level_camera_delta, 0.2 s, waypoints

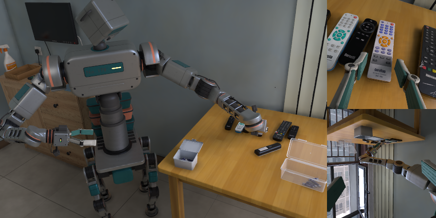R -378 729 1166, 93 26 26, -32 20 93, 144. L 455 884 1388, 34 61 72, 91 0 -43, 58. Camera 923, -3 46 89, 100 8 0

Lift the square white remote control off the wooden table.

R500500500500500500501 L504512508500500500500
